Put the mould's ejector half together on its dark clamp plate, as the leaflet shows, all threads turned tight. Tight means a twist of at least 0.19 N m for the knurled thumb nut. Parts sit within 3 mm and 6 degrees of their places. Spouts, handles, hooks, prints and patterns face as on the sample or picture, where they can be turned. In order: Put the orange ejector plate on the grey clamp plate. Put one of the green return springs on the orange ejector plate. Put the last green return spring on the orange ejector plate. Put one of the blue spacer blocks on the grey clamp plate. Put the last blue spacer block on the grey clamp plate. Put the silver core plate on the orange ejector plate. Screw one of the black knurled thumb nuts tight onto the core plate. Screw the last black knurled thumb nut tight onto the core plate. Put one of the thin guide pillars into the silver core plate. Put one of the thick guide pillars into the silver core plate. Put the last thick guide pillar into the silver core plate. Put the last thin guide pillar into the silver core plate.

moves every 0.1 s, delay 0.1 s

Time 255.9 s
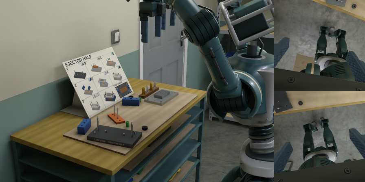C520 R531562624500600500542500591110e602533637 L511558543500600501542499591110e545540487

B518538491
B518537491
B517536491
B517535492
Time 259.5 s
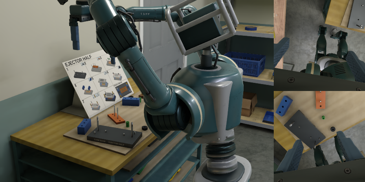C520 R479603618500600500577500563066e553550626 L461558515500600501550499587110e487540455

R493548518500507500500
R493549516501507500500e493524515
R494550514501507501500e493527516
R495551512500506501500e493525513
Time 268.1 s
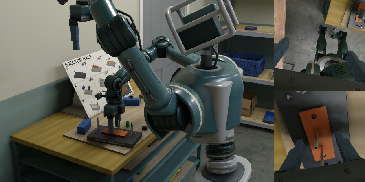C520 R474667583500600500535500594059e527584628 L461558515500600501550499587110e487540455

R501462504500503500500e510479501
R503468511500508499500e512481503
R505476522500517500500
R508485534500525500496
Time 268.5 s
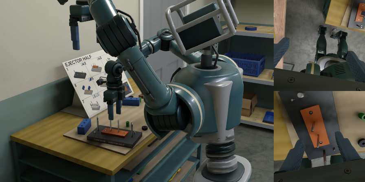C520 R475651589500600500548500588059e534575631 L461559515500600501550499587110e487540455

R511493544500529500500
R512497550500530500493
R512499553500529500500e529499518
R512500553500527500496e529499516
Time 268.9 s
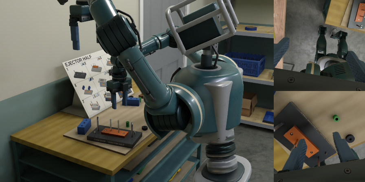C520 R480649606500600500577500564051e543574638 L461558515500600501550499587110e487540455

R512501553500525500500e527503515
R512501554500524499496e525504513
R513502553500523499500
R513503553500522500496
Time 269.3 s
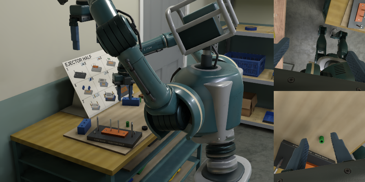C520 R485650629500600500595500530043e554575644 L461558515500600501550499587110e487540455

R512504553501522500500e520515512
R512504553501523500496
R512505552500523500500
R513506552500524500500
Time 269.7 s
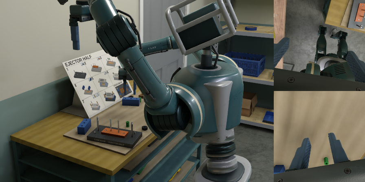C520 R490651652500600500600500496035e563581649 L461558515500600501550499587110e487540455

R513508552500525500500e506515506
R512511551500527500500e502517505
R511513550500529500500
R510515544501529500497
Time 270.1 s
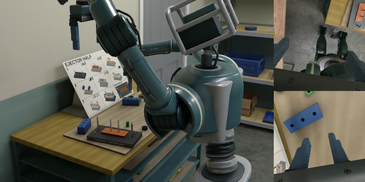C520 R496655675500600499591499458035e566587652 L461558515500600501550499587110e487540455

R509517537501526500500
R506517526501520500500
R503514516500512500500
R501509508500505500500
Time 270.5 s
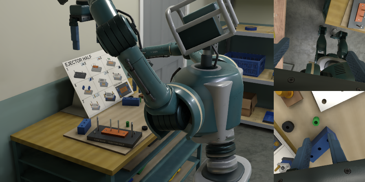C520 R499662689500600500571499429032e563592652 L461558515500600501550499587110e487540455

hold
R499501500501500500500
R500500499
hold
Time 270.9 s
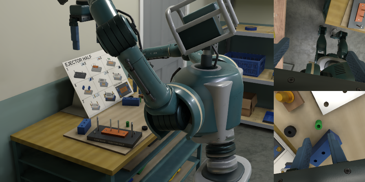C520 R499664690500600500569500428032e561594652 L461558515500600501550499587110e487540455

hold
R503504503
R505509505500500500496
R507516506
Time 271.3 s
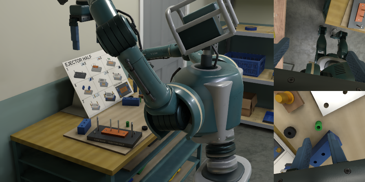C520 R500665691501600500569500428031e562594652 L461558515500600501550499587110e487540455

R506521505
R504522504
R502520501
R500514500
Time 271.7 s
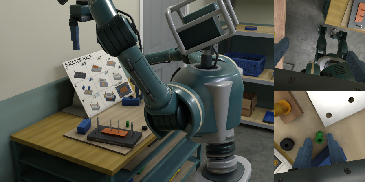C520 R502674693501600500569500428028e562598652 L461558515500600501550499587110e487540455

R499508500
R499504500
hold
R500500500
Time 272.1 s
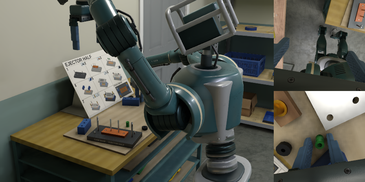C520 R502677693501600500569500428028e561600652 L461558515500600501550499587110e487540455

R500500500500500500484
hold
hold
hold
hold
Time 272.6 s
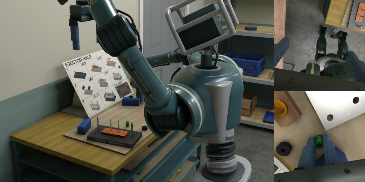C520 R502677693500600500569500428016e561600652 L461558515500600501550499587110e487540455

hold
R500493500500500500496
R500485499
R499475496500498500500
R498469492500495500500
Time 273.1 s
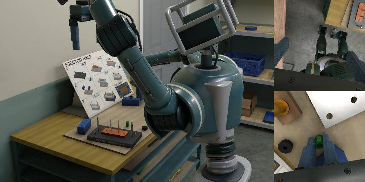C520 R502674693500600500569500428015e562598652 L461558515500600501550499587110e487540455

R496469486500491500500e508480499
R494473479500487500500
R492478473499484500500
R491482468499483500500
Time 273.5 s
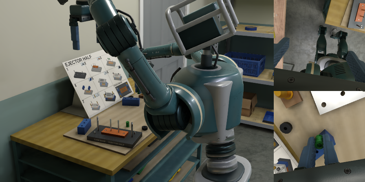C520 R500661687500600501578500437015e565591652 L461558515500600501550499587110e487540455

R489485463500482500500
R488487459500482499500
R486488455500482499500
R485489453500483500500
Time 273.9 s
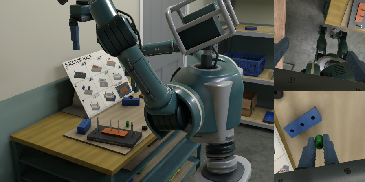C520 R496655671501600500592500460015e567587652 L461558515500600501550499587110e487540455

R485491452500483500500e491489495
R485492450499483500500e487489494
R485493450499483500500e484491493
R484495450500483500500e482493492
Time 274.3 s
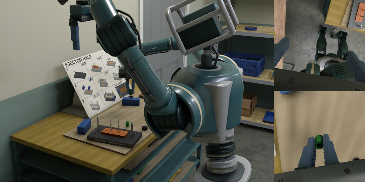C520 R489650647501600500599499488015e561581649 L461558515500600501550499587110e487540455

R484495450500484500500e479493491
R485496449499484500500e477492489
R485497449499483500500e476494488
R485498450500483500500e474496486
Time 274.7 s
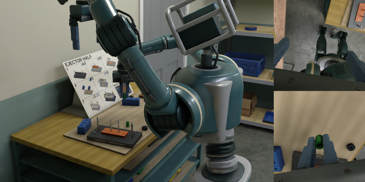C520 R483648628501600500599499510015e554579646 L461558515500600501550499587110e487540455

R485499451500482500500e473497485
R486500453500482500500e473499484
R487500457499482500500e475499483
R488501460499482500500
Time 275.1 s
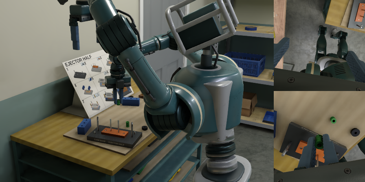C520 R476648607501600501593499536015e542578639 L461558515500600501550499587110e487540455

R489501465500483501500
R491502470500484500500
R493504475500485500500
R494506481500488500500
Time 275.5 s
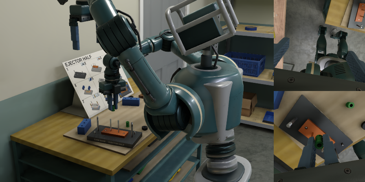C520 R472648592500600500581499559015e533578632 L461558515500600501550499587110e487540455

R496506487499492500500
R498505493499496500500
hold
R500501500
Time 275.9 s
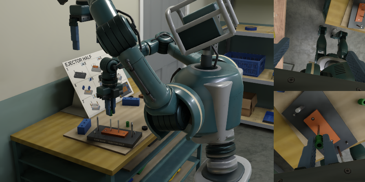C520 R470651585501600500572500569015e529580629 L461558515500600501550499587110e487540455

hold
hold
R500502500
R500504500
R500505500
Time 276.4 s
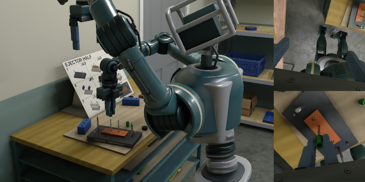C520 R470651585501600500572500569015e529580629 L461558515500600501550499587110e487540455

R500506499
R500507499
R499508500
R499509500
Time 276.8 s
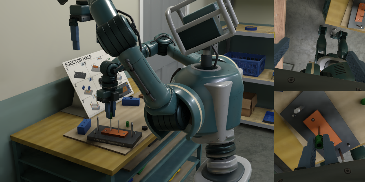C520 R470654585501600500572500569015e528581629 L461558515500600501550499587110e487540455

R500511500
R500515500
R500519500
R500520500e496506498
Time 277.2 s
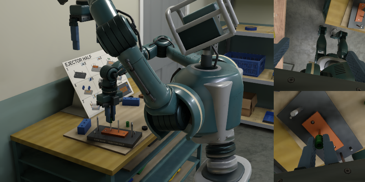C520 R470660585501600500572500569015e527584629 L461558515500600501550499587110e487540455

R500518500
R500515500
R500512500
R500508500
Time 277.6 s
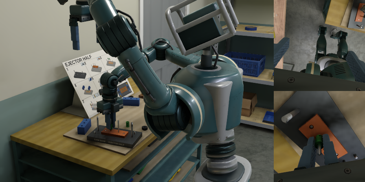C520 R470667585501600500572500569015e526587628 L461558515500600501550499587110e487540455

R500505500
R500503500
hold
hold
R500501500500500500513
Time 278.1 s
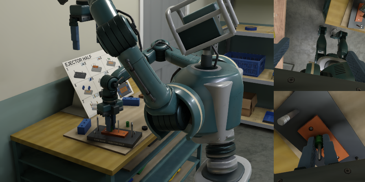C520 R470669585501600500572500569015e525588628 L461558515500600501550499587110e487540455

hold
hold
hold
R500496500
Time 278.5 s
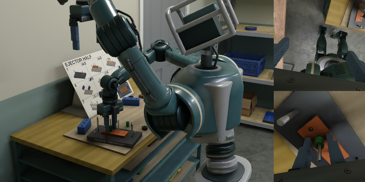C520 R470669585501600500572500569028e525589628 L461558515500600501550499587110e487540455

R500489500
R500480501
R500471501
R501466501500499500500
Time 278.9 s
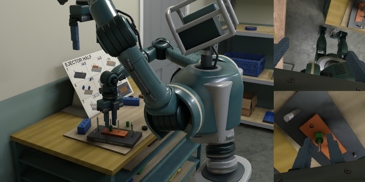C520 R470661585500600500572500569028e527585629 L461558515500600501550499587110e487540455

R503466503501497500500
R508472509500493500500
R515482518500489500500
R522492527500485500503e525495520
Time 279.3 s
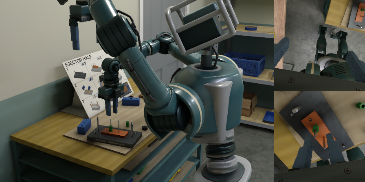C520 R472650588500600500567500574028e530580630 L461558515500600501550499587110e487540455

R527501534500483499500
R528509537500482499500
R528517536500482500500
R524523531500484500500
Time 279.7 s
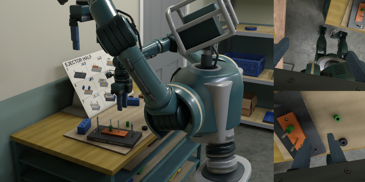C520 R484652602501600500546500589031e543581641 L461558515500600501550499587110e487540455

R519527523501486499500
R512525514501490499500e510510507
R506519507500495500500e504506503
R502511503500498500500
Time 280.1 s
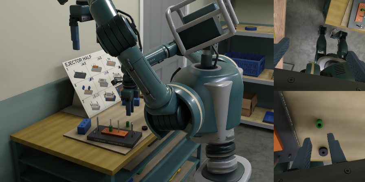C520 R491662611501600500529500596031e553587647 L461558515500600501550499587110e487540455

R501505501
hold
hold
R496504501
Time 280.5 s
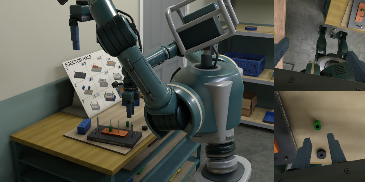C520 R491664612501600500528500596031e553588648 L461558515500600501550499587110e487540455

R493509502500500500497
R492516502
R492521502
R494522501
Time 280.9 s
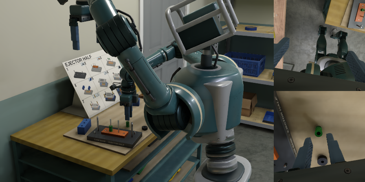C520 R489669612501600500528500596028e551590647 L461558515500600501550499587110e487540455

R498519501
R500514500
R500509500
hold
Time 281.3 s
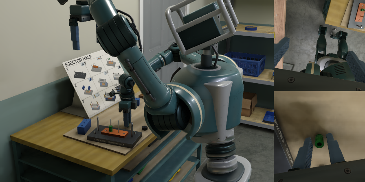C520 R488677612501600500528500596028e548594647 L461558515500600501550499587110e487540455

hold
R500500500500500500485
hold
hold
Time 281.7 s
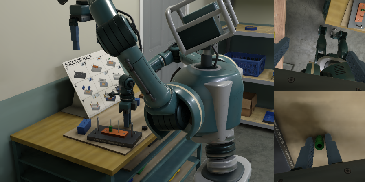C520 R488677613501600500528500596018e548595647 L461558515500600501550499587110e487540455

hold
R500500500500500500496
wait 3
R500492499
R500483498
R499471495
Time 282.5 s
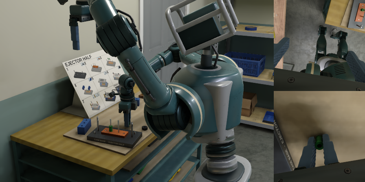C520 R488676612501600500528500596015e548594647 L461558515500600501550499587110e487540455

R498462491e502479497
R495458483
R493460474
R490466466
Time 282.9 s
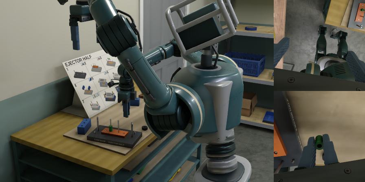C520 R486659607501600500528500596015e547584644 L461558515500600501550499587110e487540455

R488474461
R488483460
R489490463e476490479
R491498470
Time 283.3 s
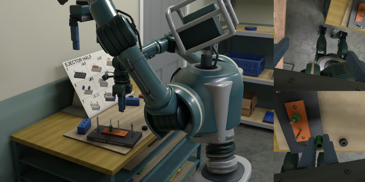C520 R482649592501600501528499596015e539580638 L461558515500600501550499587110e487540455

R494504478
R496507486
R498507493
R499505497
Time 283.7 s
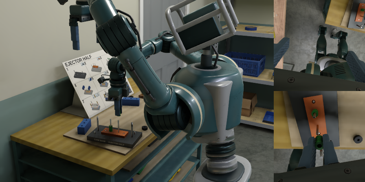C520 R479650582501600501528499596015e532580632 L461558515500600501550499587110e487540455

hold
hold
hold
R500502501
R500504501
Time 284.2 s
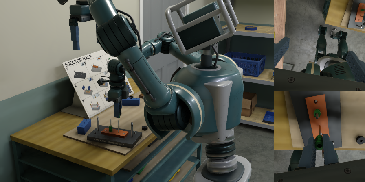C520 R479651581501600500528499596015e531580631 L461558515500600501550499587110e487540455

R500506501
R500507500
R500508500
R500510500
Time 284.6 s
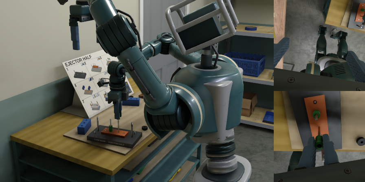C520 R479653582501600500528499596015e531581632 L461558515500600501550499587110e487540455

R500514500
R500518500
R500521500
R499522500
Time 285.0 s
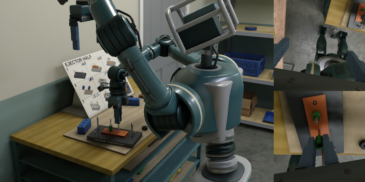C520 R479661582501600501528499596015e529585632 L461558515500600501550499587110e487540455

R499518500
R500515500
R500510500
R500507500
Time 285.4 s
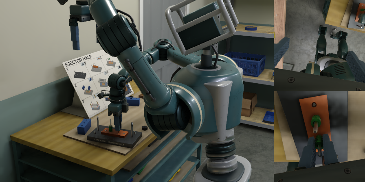C520 R478668582501600500528499596015e528589632 L461558515500600501550499587110e487540455

R500504500
Re500497499
hold
hold
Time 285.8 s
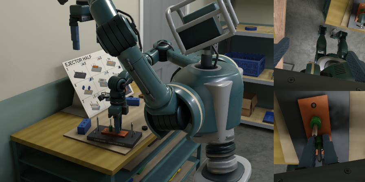C520 R478669582501600500528499596015e528589631 L461558515500600501550499587110e487540455

R500501500500500500513
hold
hold
hold
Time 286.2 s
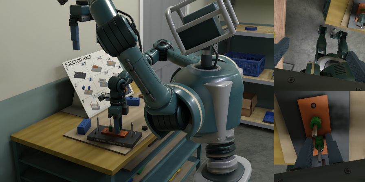C520 R478670582501600500528499596028e528589631 L461558515500600501550499587110e487540455

R500498500
R500492500
R499485501500501500500
R496474502500506500500
